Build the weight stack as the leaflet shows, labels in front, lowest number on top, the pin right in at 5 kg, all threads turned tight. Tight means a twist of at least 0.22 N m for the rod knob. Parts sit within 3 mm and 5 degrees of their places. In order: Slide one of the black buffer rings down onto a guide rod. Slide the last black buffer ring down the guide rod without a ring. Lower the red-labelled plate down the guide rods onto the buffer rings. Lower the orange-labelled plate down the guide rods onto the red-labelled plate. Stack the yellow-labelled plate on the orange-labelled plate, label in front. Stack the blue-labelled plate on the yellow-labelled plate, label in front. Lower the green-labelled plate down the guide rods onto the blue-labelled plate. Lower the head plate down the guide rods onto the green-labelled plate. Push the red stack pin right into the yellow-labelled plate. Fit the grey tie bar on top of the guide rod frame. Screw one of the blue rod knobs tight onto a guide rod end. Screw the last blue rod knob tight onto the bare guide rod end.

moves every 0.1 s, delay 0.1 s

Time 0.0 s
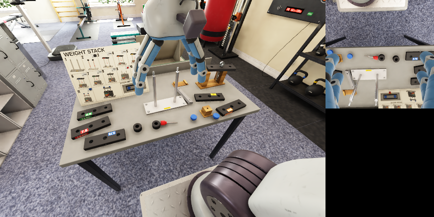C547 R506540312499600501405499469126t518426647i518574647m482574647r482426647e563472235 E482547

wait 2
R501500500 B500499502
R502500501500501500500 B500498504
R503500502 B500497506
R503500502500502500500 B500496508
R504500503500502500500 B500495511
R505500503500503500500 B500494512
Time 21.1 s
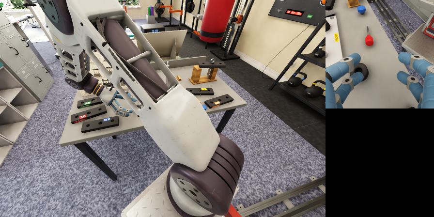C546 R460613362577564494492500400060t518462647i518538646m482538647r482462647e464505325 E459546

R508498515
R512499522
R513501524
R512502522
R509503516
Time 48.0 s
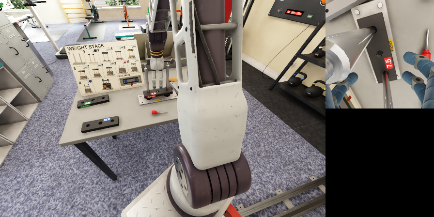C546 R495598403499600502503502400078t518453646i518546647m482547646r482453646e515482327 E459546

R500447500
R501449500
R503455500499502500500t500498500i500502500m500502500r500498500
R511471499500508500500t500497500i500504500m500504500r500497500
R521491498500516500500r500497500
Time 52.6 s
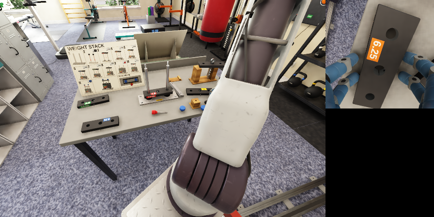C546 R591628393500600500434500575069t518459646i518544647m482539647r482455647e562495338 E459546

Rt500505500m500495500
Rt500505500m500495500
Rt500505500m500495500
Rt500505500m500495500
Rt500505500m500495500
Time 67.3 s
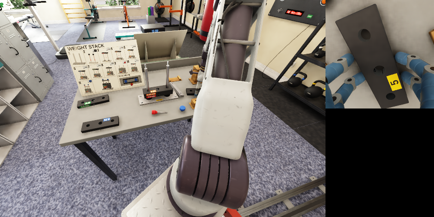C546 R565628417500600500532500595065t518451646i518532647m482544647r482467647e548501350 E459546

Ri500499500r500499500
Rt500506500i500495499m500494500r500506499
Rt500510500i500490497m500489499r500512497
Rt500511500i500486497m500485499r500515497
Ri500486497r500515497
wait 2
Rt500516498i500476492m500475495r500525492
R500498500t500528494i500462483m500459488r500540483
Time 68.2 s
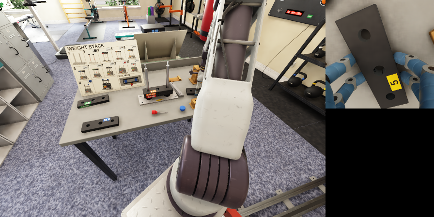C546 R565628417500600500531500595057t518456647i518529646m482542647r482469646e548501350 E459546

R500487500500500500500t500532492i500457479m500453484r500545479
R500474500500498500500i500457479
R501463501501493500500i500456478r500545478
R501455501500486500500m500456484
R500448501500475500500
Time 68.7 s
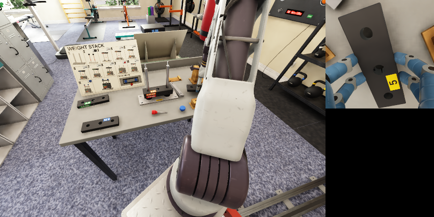C546 R565619417500600500524500597054t518459646i518529646m482539647r482469646e547497346 E459546

R500444501500464500500
R500442500500457501500
R500441500500455501500
R496442500500454500500
R492447499500454500500
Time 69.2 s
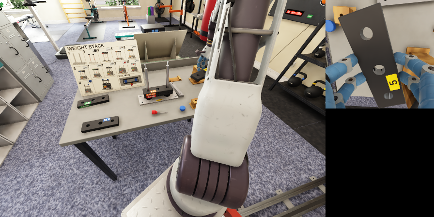C546 R565591417500600500457500590053t518459646i518529646m482539647r482469646e544488335 E459546

R485454497500454500500
R480459496500454501500
R472466495499453501500
R467471494500454500500
R460477493500454500500
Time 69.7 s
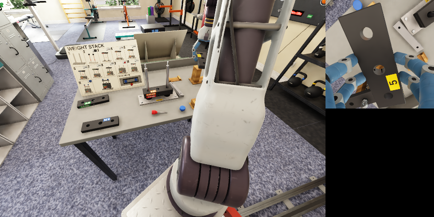C546 R555571415500600500404500528053t518459646i518529646m482539647r482469646e539482326 E459546

R456481491500454500500
R451487491500454501500
R448489490500454501500
R445491490500454500500
R444491489500453500500
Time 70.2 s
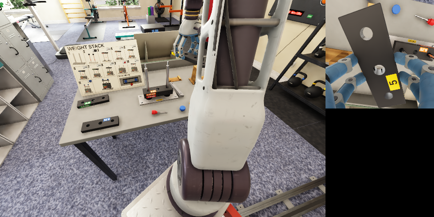C546 R530565410500600500415500447053t518459646i518529646m482539647r482469646e530477319 E459546

R444492489499453501500
R446492489499455501500
R451493490500459501500
R458495492500464501500
R470502495500475501500
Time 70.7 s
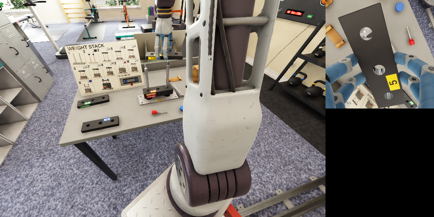C546 R502563404500600500479500402053t518459646i518529646m482539647r482469646e521476315 E459546

R482507497500485501500
R493505498500493500500
R498499499500498500500
hold
hold
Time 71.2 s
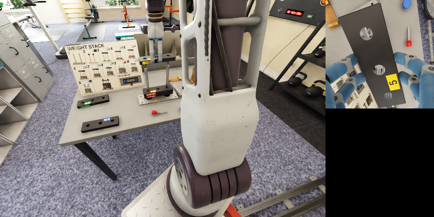C546 R495566403500600500499500400053t518459646i518529646m482539647r482469646e518476315 E459546

R500503500502499501500
R499510499503498502500
R500514499
R500512499
R500510500
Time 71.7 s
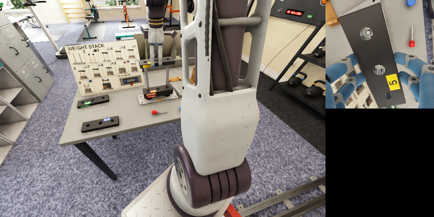C546 R495571403499600502500502400053t518459646i518529646m482539647r482469646e518476315 E459546

R500508499
R500508500
R500510499
R500519500
R501529499
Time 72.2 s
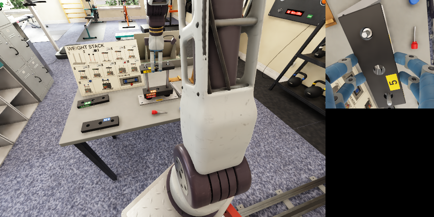C546 R495578403499600502500502400053t518459646i518529646m482539647r482469646e517477317 E459546

R501537500
R500539499
R500540499
R500537499
R500529500
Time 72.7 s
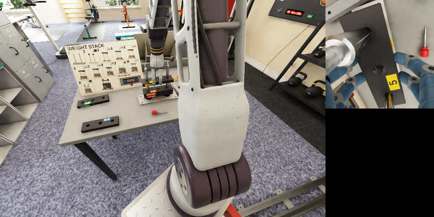C546 R495600403499600502500502400053t518459646i518529646m482539647r482469646e515482326 E459546

R500520500
R500512499
R500508499
hold
R501498500
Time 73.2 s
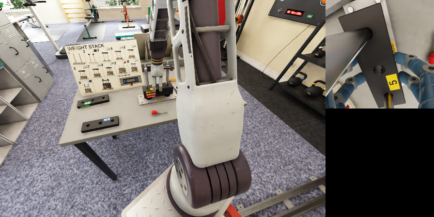C546 R495610403499600502500502400053t518459646i518529646m482539647r482469646e514486332 E459546

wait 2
R500500500t501522496i500465486m500465490r500536486
Rt500508499i500487497m500488498r500513497
R500500500t500499500i500500501m500500501r500500501
Ri500501500m500501500r500499500
Rt500499500
Rr500500499
Rt500497500i500501500m500502500r500498500
Rt500494500i500508500m500506500r500491500
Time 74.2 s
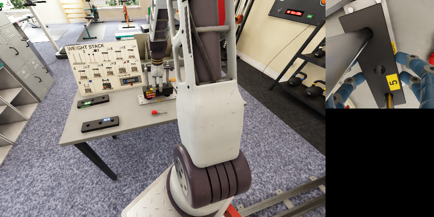C546 R495610403499600502500502400059t518457646i518532647m482542647r482467646e514486332 E459546

Rt500492501i500516500m500509500r500484500
Rt500495501m500505500r500488500
Rt500499500i500509500m500501500
Rt500503500i500503500m500498500
hold
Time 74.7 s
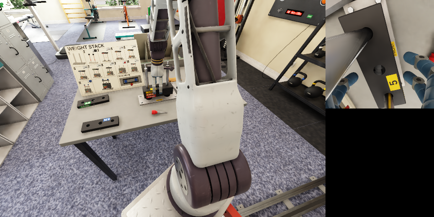C546 R495611403499600502500502400080t518451647i518547647m482548647r482453646e514486332 E459546

Rt500502500
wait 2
R500486500
R500471500
R500457500
R500451500
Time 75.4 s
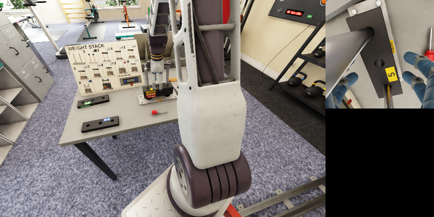C546 R495603403499600503500503400079t518453647i518547647m482547647r482453646e514484329 E459546

R500446500
R500446501
R500447501
R499452500t500498500i500502500m500502500r500498500
R492466498500499500500
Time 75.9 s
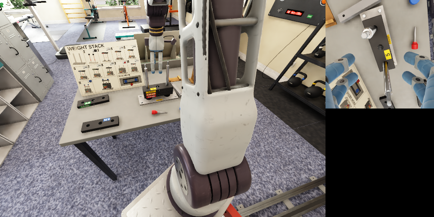C546 R495575403498600503500503400079t518452647i518547647m482547647r482453646e517477317 E459546

R482483495500497500500
R470502492499495500500
R460516489499493499500
R454524487500492499500
R451524485500491500500
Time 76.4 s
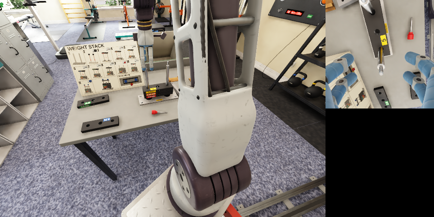C546 R481573399499600502509502400082t518451647i518549647m482549647r482451646e514476315 E459546

R451525484500491500500
R452525482499491500500
R454525479499492500500
R456526476500492501500
R458526472500491501500
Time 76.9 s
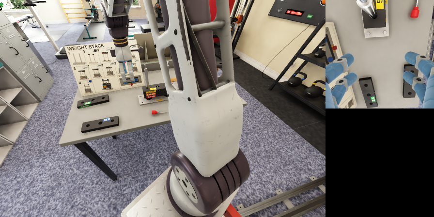C546 R456586390500600501524501403082t518451647i518549647m482549647r482451646e503480317 E459546

R460525469500491500500
R463525465499491500500
R467525462499491500500
R470526459499491500500
R471525457500491500500
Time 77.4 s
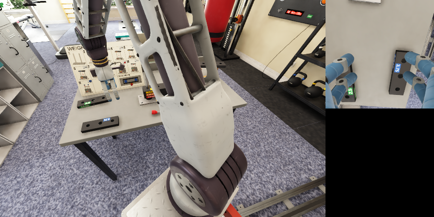C546 R437599372500600501539500408082t518451647i518549647m482549647r482451646e491483315 E459546

R472525457500492501500
R474525458499492501500
R478526465499493500500
R482526473499495500500
R490526483500497500500
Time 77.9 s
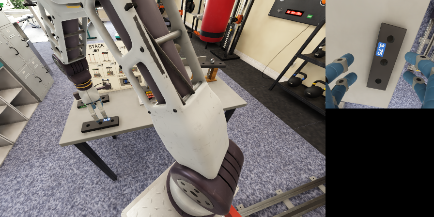C546 R423613351501600500552500414082t518451647i518549647m482549647r482451646e481485310 E459546

R495522492
R498514498
hold
hold
hold
R501508500
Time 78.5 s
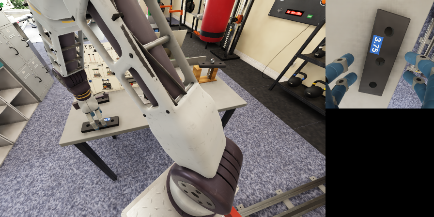C546 R421620348500600500553500415082t518451647i518549647m482549647r482451646e475489311 E459546

R501516500
R500520500499500500500
R500516500
R500510500
hold
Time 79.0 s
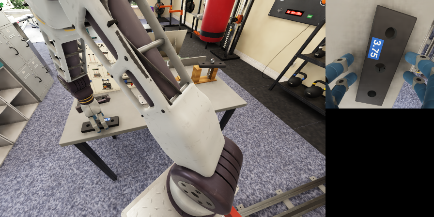C546 R421627348500600499553499415082t518451647i518549647m482549647r482451646e472492313 E459546

R500501500
Rt500503500i500499500m500499500r500502500
Rt500506500i500496500m500496500r500505500
Rr500505500
Ri500495500m500496500r500505500
Rt500502500i500495500m500495500r500505500
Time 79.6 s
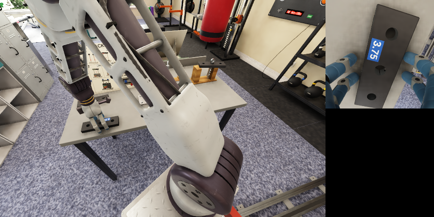C546 R421628348500600499553499415073t518456647i518546647m482546647r482455646e471493314 E459546

Rt500504500i500495500m500495500r500505500
Rt500504500i500501500m500495500r500505500
Rt500505500i500501500m500495500r500500501
Rt500505500m500495500r500499500
Rt500505500m500495500
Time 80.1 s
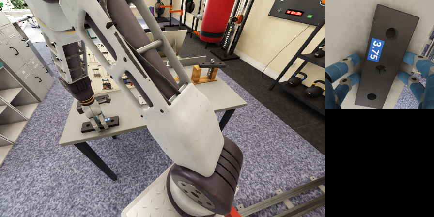C546 R421628348500600499553499415067t518462647i518545647m482539647r482458647e471493314 E459546

Rt500505500m500495500
Rt500505500m500495500
Rt500505500m500495500
Rt500505500m500495500
Rt501500500m500499500
Rt500503499i500494500m500494499r500506500
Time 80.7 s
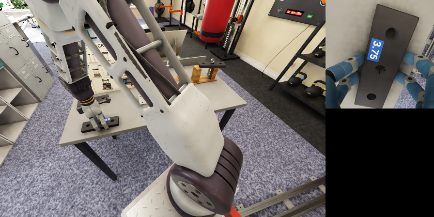C546 R421628348500600499553499415058t518469646i518544647m482532647r482458647e471493314 E459546

Rt500507498i500488499m500488497r500512499
Rt500510497i500485498m500485496r500515498
Rt500509498
Ri500487499
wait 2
Rt500517496i500475496m500475493r500525496
R500497500t500527490i500460489m500461484r500540488
R500487500t500531487i500454485m500456479r500546484
R500474500500501500500m500456479
R499462500501506501500t500531487
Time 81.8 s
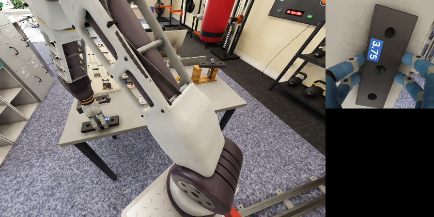C546 R422626347501600499553499415054t519471646i518541647m482531646r482461646e472492313 E459546

R501454500500512501500
R510456500500521500500
R521462501500529500500
R535468500500535500500
R546469500500540500500
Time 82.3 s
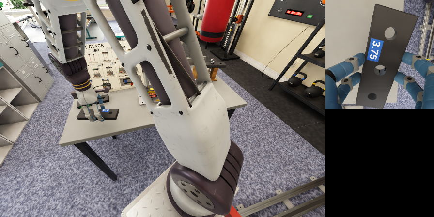C546 R427607348499600500521500402054t519471646i518541647m482531646r482461646e484483307 E459546

R553470499500542499500
R554473499500541499500
R554474501500541499500
R554474504500542499500
R553472509500544499500
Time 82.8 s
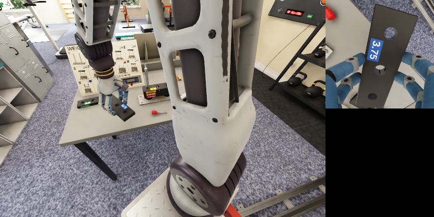C546 R455594348499600500448499414054t519471646i518541647m482531646r482461646e505473297 E459546

R551471515500545499500
R546471524501547499500
R541471532501547499500
R534471540500547499500
R528472545500546499500
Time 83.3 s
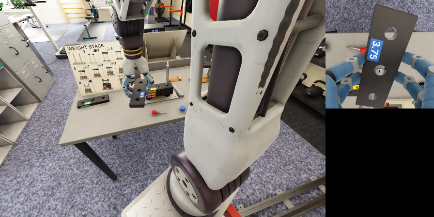C546 R479581359499600500402500481054t519471646i518541647m482531646r482461646e519469289 E459546

R522473550501544499500
R518474553501542499500
R516474554501540499500
R515475553501539500500
R514477550501537500500
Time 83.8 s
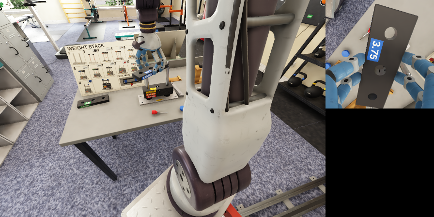C546 R490569385500600500416500555054t519471646i518541647m482531646r482461646e519471301 E459546

R512481544501533499500
R508491532501524499500
R505500520501515500500
R502502509500507500500
R501499502
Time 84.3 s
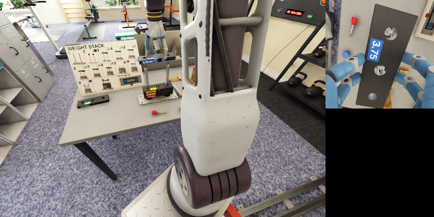C546 R494565403500600500449500586054t519471646i518541647m482531646r482461646e518476314 E459546

hold
hold
R500502499502499501500
R500509499
R501513499502499501500
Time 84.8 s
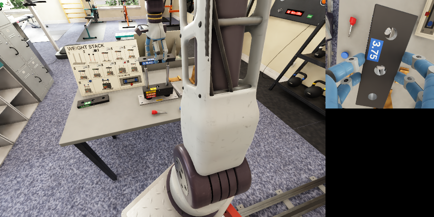C546 R495567403499600501449499586054t519471646i518541647m482531646r482461646e518476315 E459546

R500513500
R500510499i501455485m501455480r501544484
R500508499i501455485m501456480r501544484
R500506499i501455485m501456480r501544484
R500508500i501455485m501456480r501544484
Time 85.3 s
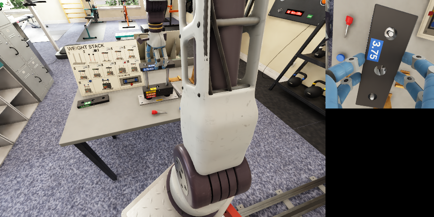C546 R495575403499600502448497586054t519471646i518541647m482531646r482461646e517477316 E459546

R500515500i501455485m501456480r501544484
R501523500i501455485m501456480r501544484
R500531499i501455485m501456480r501544484
R500535499i501455485m501456480r501544484
R500537499i501455485m501456480r501544484
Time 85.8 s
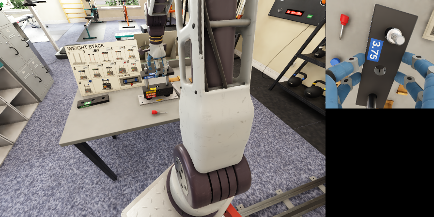C546 R495588403499600502448497586054t519471646i518541647m482531646r482461646e516479321 E459546

R500534500i501455485m501456480r501544484
R500525500i501455485m501456480r501544484
R500517499i501455485m501456480r501544484
R500510499i501455485m501456480r501545484
R500507500i502455485m501456480r502544484
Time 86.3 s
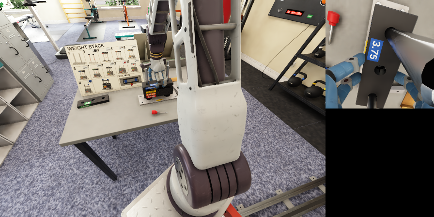C546 R495604403499600502448497586054t519471646i518541647m482531646r482461646e514483328 E459546

Rt499530488i502455485m501456480r502544484
Ri502455485m501456480r502544484
R501497499i502455485m502456480r502544484
Ri502455485m502456480r502544484
R500500500t500523492i501465491m501465487r501535490
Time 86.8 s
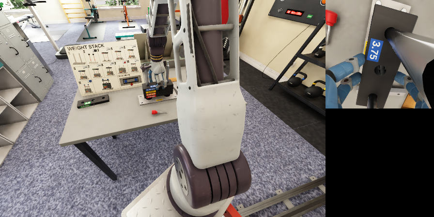C546 R495606403499600503448497586054t518471646i518541647m482531646r482461646e514484330 E459546

R500500500t500508498i500487498m500487497r500512498
Rt500499500i500500501m500500501r500500501
Ri500501500m500501500r500499500
hold
Rt500500499i500500499m500500499
Rt500498500i500502500m500502500r500498500
Rt500491500i500506500m500508500r500494500
Rt500485501i500510500m500513500r500490500
Ri500509500m500512500r500491500
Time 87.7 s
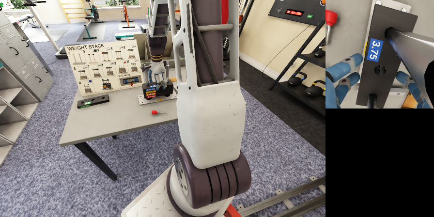C546 R495606403499600503448497586068t518463646i518547647m482538647r482455647e514484330 E459546

Ri500505500m500507500r500496500
Ri500501500
Ri500498500r500502500
Ri500497500r500503500
Ri500497500r500503500
Ri500497500r500503500
Ri500497500
R500498500i500497500
R500487500
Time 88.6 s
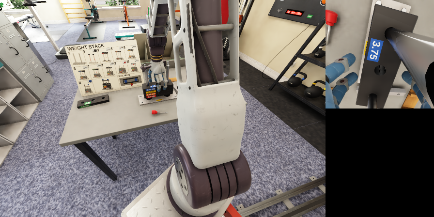C546 R495606403499600503448497586080t518453647i518550647m482547647r482453647e514484330 E459546

R500473500
R500459500i500499500
R500451501
R500446500
R500447500
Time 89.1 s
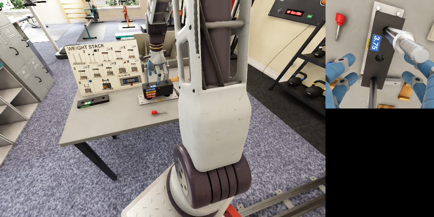C546 R495590403499600503448497586078t518453647i518548647m482547647r482453647e516480322 E459546

R498451500
R495460500t500498500i500502500m500503500r500498500
R484478499499499500500
R472497497r500498500
R460512496
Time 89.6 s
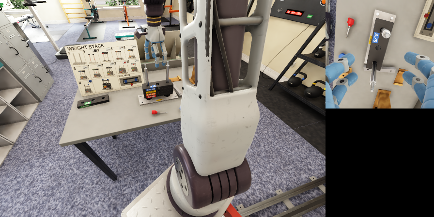C546 R492568403499600503448497585081t518452647i518548647m482549647r482452647e517476315 E459546

R453518495500499500500
R448522495500498500500
R448522494500498500500
R448522494500498500500
R448521494
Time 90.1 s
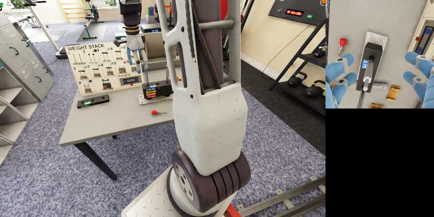C546 R468577400500600502446498584082t518451647i518549647m482549647r482451647e507480319 E459546

R448521494500498500500
R449521494
R448522495500498500500
R448522495
R448522494500498501500
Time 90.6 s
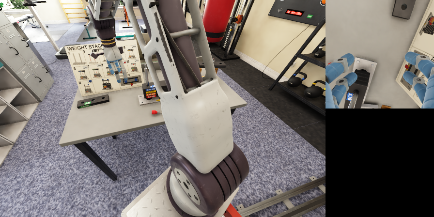C546 R440588397500600501444499583082t518451647i518549647m482549647r482451647e491488325 E459546

R448521494
R448522494500499500500
R448522494499498500500
R448523495
R450523495500499501500
